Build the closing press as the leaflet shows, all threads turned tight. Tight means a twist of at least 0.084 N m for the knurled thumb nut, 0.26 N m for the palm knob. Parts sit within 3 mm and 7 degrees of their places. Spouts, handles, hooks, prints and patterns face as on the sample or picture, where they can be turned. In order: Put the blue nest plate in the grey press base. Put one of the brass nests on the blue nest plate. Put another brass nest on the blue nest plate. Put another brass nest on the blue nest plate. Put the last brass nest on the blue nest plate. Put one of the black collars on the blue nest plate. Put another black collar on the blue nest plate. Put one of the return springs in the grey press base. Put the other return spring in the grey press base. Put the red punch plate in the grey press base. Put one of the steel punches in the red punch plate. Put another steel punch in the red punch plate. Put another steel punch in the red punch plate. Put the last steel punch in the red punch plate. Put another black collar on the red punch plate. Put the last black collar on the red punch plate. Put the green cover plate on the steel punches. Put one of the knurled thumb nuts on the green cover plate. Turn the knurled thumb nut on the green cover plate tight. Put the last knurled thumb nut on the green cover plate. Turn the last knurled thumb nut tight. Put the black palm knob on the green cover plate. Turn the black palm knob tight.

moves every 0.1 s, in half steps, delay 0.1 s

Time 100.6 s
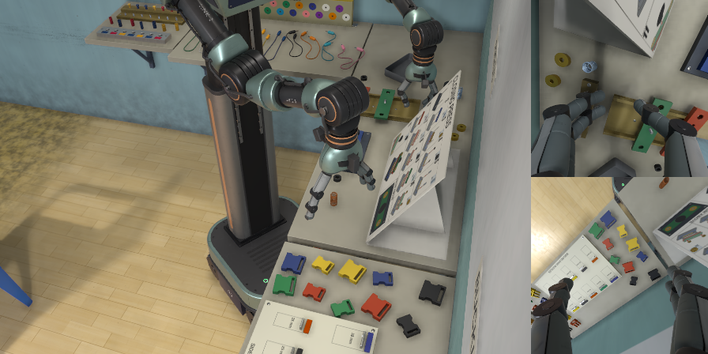C543 R521694444500600500584500555126t500425646i512574647m488574647e475658504 L599751598499600500400499509039t500529646i512472647m488473647e566661663

L559532455500492500500
L521520441498494499500
L494508444499496497500
L482502463501496498500
L486502481
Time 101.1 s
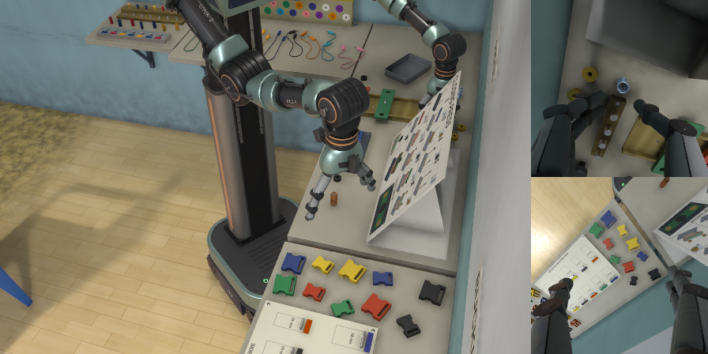C543 R521694443500600500584500555126t500425646i512574647m488574647e475658504 L612758588499600500400499503039t500529646i512472647m488473647e566672648

L490502492
hold
hold
hold
hold
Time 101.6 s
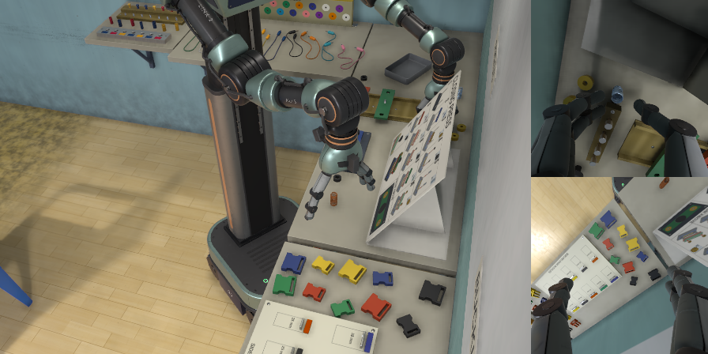C543 R521694444500600500584500555126t500425646i512574647m488574647e475658504 L610759585500600500400500502039t500529646i512472647m488473647e564674645

hold
L496496503
L497496501
hold
hold
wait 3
